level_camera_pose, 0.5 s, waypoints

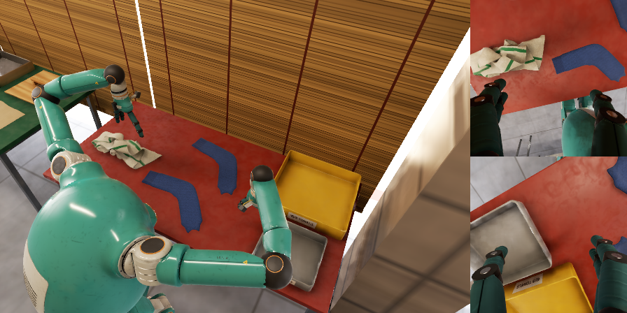R 119 987 652, 0 100 0, -66 0 75, 126, tips 0 -75 146, 12 74 147, -12 74 147. L -394 854 990, 5 100 -2, 74 -5 -67, 126, tips 0 75 145, 12 -74 147, -12 -74 147. Base. Camera 1135, 3 72 70, 100 -4 0
R530747413500600500434500575126t500500500i500500500m500500500 L402713497505600498574495433126t500500500i500500500m500500500 B500500500

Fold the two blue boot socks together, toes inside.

R530747413500600500433500574126t500501500i500499500m500499500 L430742515507600499580494441126t500499500i500502500m500502500
